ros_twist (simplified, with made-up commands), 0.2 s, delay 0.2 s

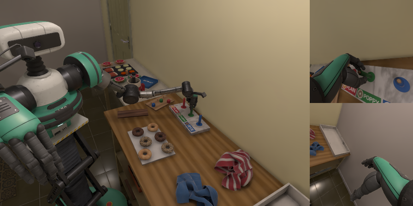R 448 -262 537, 0 0 -100, 100 0 0, 96, tips 15 -12 123, 21 106 124, 4 106 125, -13 107 122, -28 104 102. L 430 688 94, 0 1 -100, 2 -100 -1, 19, tips 16 -29 125, 24 -63 126, 6 -63 125, -10 -40 64, -21 -39 58. Base. Camera 785 -367 841, -44 71 -55, 85 53 0

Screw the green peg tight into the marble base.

right_twist: {linear: {x: 0.000, y: 0.000, z: 0.000}, angular: {x: 0.00, y: 0.00, z: 0.00}}
right_gripper: {position: 0.096}
right_thumb: {thumb_x: 0.000, thumb_y: 0.000, thumb_z: 0.000}
right_index: {index_x: 0.000, index_y: 0.000, index_z: 0.000}
right_middle: {middle_x: 0.000, middle_y: 0.000, middle_z: 0.000}
right_ring: {ring_x: 0.000, ring_y: 0.000, ring_z: 0.000}
right_little: {little_x: 0.000, little_y: 0.000, little_z: 0.000}
left_twist: {linear: {x: -0.002, y: -0.002, z: 0.001}, angular: {x: -0.01, y: -0.01, z: 0.38}}
left_gripper: {position: 0.019}
left_thumb: {thumb_x: 0.000, thumb_y: 0.000, thumb_z: 0.000}
left_index: {index_x: 0.000, index_y: 0.000, index_z: 0.000}
left_middle: {middle_x: 0.000, middle_y: 0.000, middle_z: 0.000}
left_ring: {ring_x: 0.000, ring_y: 0.001, ring_z: 0.005}
left_little: {little_x: 0.000, little_y: 0.000, little_z: 0.000}
cmd_vel: {linear: {x: 0.000, y: 0.000}, angular: {z: 0.00}}
